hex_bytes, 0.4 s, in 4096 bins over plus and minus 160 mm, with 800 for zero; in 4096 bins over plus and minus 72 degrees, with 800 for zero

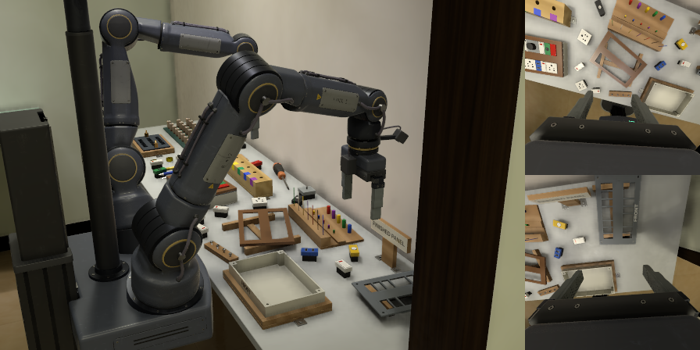R 201 560 1264, -1 100 0, 38 0 -92, 110. L -56 505 1638, 0 100 0, 58 0 -81, 70. Base. Camera 1576, -1 36 93, 100 2 0

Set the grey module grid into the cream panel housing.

BE29E7ABE7FD8098340003F683BB447FC80168BD45800800800
